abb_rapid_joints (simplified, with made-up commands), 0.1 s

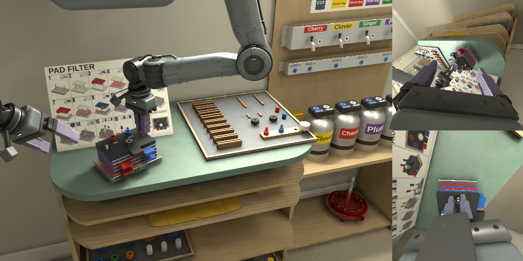R joints -9 22 -73 109 27 -85 92, 128 -20 111, 0 0 -100, -71 -71 0, 15. L joints -51 63 -90 117 57 11 30, -139 175 244, 41 -54 -73, 35 84 -43, 94. Torso joints 738. Base. Camera -954 -77 735, 85 -9 -51, -12 -99 -1
T_ROB_R: MoveAbsJ [-9.0,22.3,-72.6,109.5,26.7,-85.1,92.4], v10, fine, tool0;
T_ROB_R: g_MoveTo 15.4;
T_ROB_L: MoveAbsJ [-50.6,63.0,-89.6,117.2,57.1,11.3,30.1], v10, fine, tool0;
T_ROB_L: g_MoveTo 94.0;
Set_torso [738.2];
Set_base [0.0,0.0,0.0];

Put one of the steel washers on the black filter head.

T_ROB_R: MoveAbsJ [-10.0,21.8,-71.4,107.9,26.3,-83.5,91.7], v80, fine, tool0;
T_ROB_R: g_MoveTo 13.7;
Set_base [-0.2,0.1,0.0];
